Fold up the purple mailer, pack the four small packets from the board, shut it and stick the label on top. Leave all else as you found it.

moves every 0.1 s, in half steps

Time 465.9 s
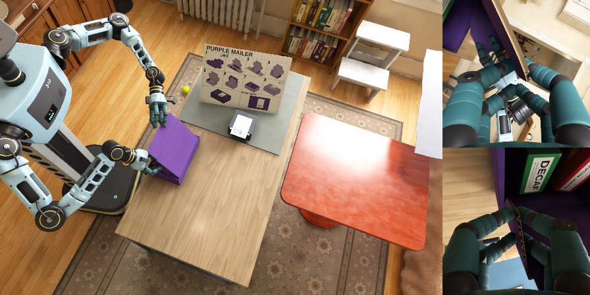C565 R448794361563578505522477595000t518492628i519505628m481507629r481494628e371767300 L450767397514522404543411486000t519506630i519493630m481495630r481504630e401747509

R507504501497496500500t500499500i500501500m500501500r500499500
R509502503t500497500i500503500m500503500r500497500
R506502503497494500500t500496500i500504500m500504500r500496500
R497492503497494500500
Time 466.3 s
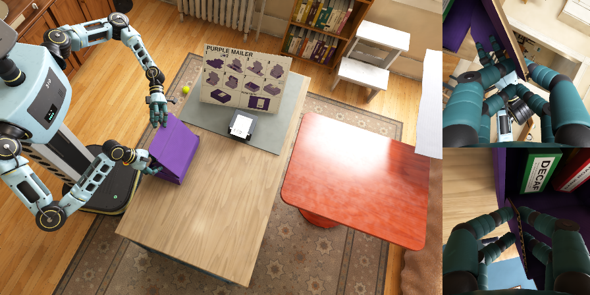C565 R449793362562578505520478596002t518490628i519508628m481510629r481492628e371767301 L451767397514522404543411486000t519506630i519493630m481495630r481504630e401747509

R486478503496492502500t500498500r500498500
R470454508494490503500t500499500r500499500
R455430512493490504500t500498501i500505501m500504501r500496501
R456428494475486515500t500484502i500519502m500518501r500482502
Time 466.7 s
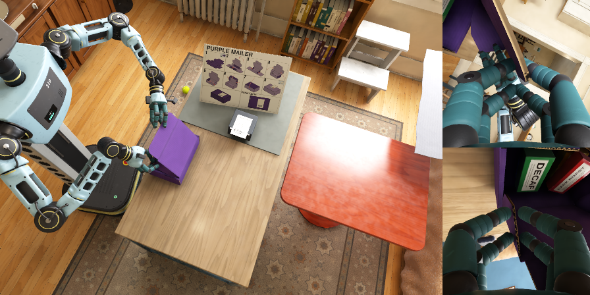C565 R444787363561579506515481597007t518487628i519510628m481512629r481489628e372765299 L451767397514522404543411486000t519506630i519493630m481495630r481504630e401747509

R467438463447482530500t500478503i500525503m500523502r500476503
R481452435426478543500t500480502i500522502m500521501r500479502e565424510
R491460422414474550500m500513501r500486501e571394507
R511468425429456543500i500507500e542380485
